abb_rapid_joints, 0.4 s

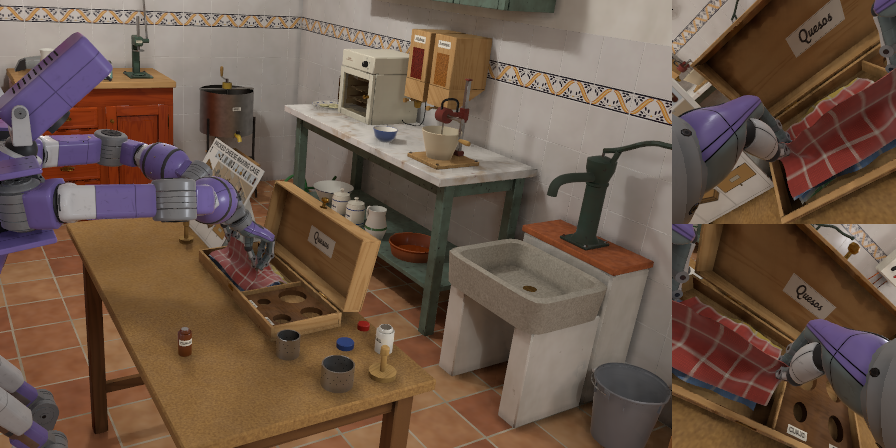R joints 125 29 -113 84 63 -53 69, 649 -105 95, -1 0 -100, 100 1 -1, 0, tips 15 42 124, 22 50 126, 5 46 125, -13 47 122. L joints 112 28 -94 83 53 -64 64, 649 85 94, 0 0 -100, -100 0 0, 0, tips 11 -42 124, 22 -48 125, 8 -52 128, -13 -47 122. Torso joints 412. Base. Camera -56 -1684 877, 48 80 -35, 87 -49 8
T_ROB_R: MoveAbsJ [124.6,28.9,-112.9,83.7,62.6,-52.6,69.4], vmax, fine, tool0;
T_ROB_R: g_MoveTo 0.0;
T_ROB_R: Set_thumb [15.4,41.9,124.1];
T_ROB_R: Set_index [22.1,50.0,125.6];
T_ROB_R: Set_middle [5.1,46.3,125.2];
T_ROB_R: Set_ring [-12.8,46.9,121.7];
T_ROB_L: MoveAbsJ [112.3,28.4,-93.7,82.5,53.3,-63.9,63.9], vmax, fine, tool0;
T_ROB_L: g_MoveTo 0.0;
T_ROB_L: Set_thumb [11.2,-42.5,123.8];
T_ROB_L: Set_index [21.6,-48.1,125.0];
T_ROB_L: Set_middle [7.9,-52.3,128.0];
T_ROB_L: Set_ring [-12.7,-46.5,122.0];
Set_torso [412.3];
Set_base [0.0,0.0,0.0];

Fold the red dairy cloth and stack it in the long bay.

T_ROB_R: MoveAbsJ [120.3,24.6,-112.2,72.7,64.3,-48.6,64.1], vmax, fine, tool0;
T_ROB_R: g_MoveTo 0.3;
T_ROB_R: Set_thumb [19.1,73.2,108.0];
T_ROB_R: Set_index [18.3,28.7,115.4];
T_ROB_R: Set_middle [4.9,37.6,120.1];
T_ROB_R: Set_ring [-12.8,47.6,121.7];
T_ROB_L: MoveAbsJ [110.2,24.0,-94.4,71.4,54.3,-58.4,59.1], vmax, fine, tool0;
T_ROB_L: g_MoveTo 0.1;
T_ROB_L: Set_thumb [19.6,-74.5,107.8];
T_ROB_L: Set_index [18.9,-29.4,115.0];
T_ROB_L: Set_middle [4.7,-36.9,119.6];
Set_torso [413.3];
Set_base [0.0,-0.2,0.0];
